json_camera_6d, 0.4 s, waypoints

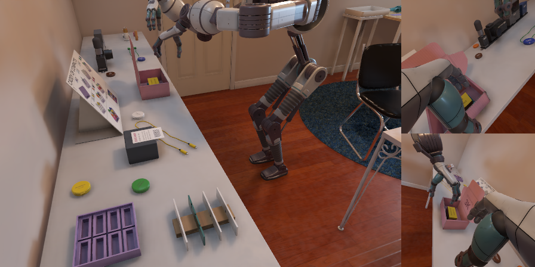R -276 -659 1636, 9 94 32, -22 33 -92, 89, tips 21 6 153, 29 114 155, 6 116 154. L -175 -441 1467, -4 76 65, 100 8 -2, 88, tips 21 -5 153, 30 -111 154, 6 -116 154. Base. Camera 1448, -2 -83 -56
{"right": {"position": [-0.276, -0.659, 1.636], "rotation": [0.971, -0.016, -0.240, -0.221, 0.331, -0.917], "gripper": 0.089, "thumb": [0.021, 0.006, 0.153], "index": [0.029, 0.114, 0.155], "middle": [0.006, 0.116, 0.154]}, "left": {"position": [-0.175, -0.441, 1.467], "rotation": [0.066, -0.647, 0.759, 0.997, 0.077, -0.021], "gripper": 0.088, "thumb": [0.021, -0.005, 0.153], "index": [0.030, -0.111, 0.154], "middle": [0.006, -0.116, 0.154]}, "base": [0.000, 0.000, 0.000]}

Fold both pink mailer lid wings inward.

{"right": {"position": [-0.292, -0.619, 1.573], "rotation": [0.991, -0.066, 0.113, 0.129, 0.344, -0.930], "gripper": 0.063, "thumb": [0.021, 0.015, 0.154], "index": [0.030, 0.098, 0.155], "middle": [0.006, 0.099, 0.154]}, "left": {"position": [-0.186, -0.427, 1.389], "rotation": [0.433, -0.528, 0.730, 0.897, 0.334, -0.290], "gripper": 0.062, "thumb": [0.021, -0.015, 0.153], "index": [0.030, -0.100, 0.155], "middle": [0.006, -0.098, 0.154]}, "base": [0.000, 0.000, 0.000]}
